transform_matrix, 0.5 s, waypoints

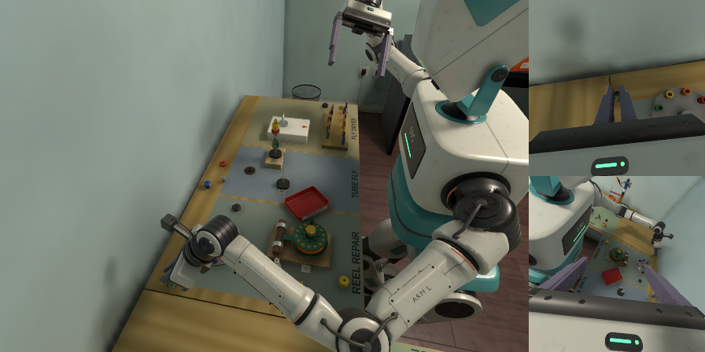R 294 -151 395, 5 78 -62, 95 16 28, 128. L 684 347 60, 60 0 -80, 0 -100 0, 12. Base. Camera 369 649 729, 16 -71 -69, -98 -20 -2
right matrix: -0.315 0.948 0.050 0.294 0.600 0.158 0.785 -0.151 0.736 0.277 -0.618 0.395; gripper: 0.128
left matrix: 0.801 -0.003 0.598 0.684 -0.003 -1.000 -0.001 0.347 0.598 -0.001 -0.801 0.060; gripper: 0.012
base: 0.000 0.000 0.000

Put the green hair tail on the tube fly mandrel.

left matrix: 0.769 -0.266 0.581 0.601 -0.215 -0.964 -0.157 0.184 0.602 -0.004 -0.798 0.143; gripper: 0.008
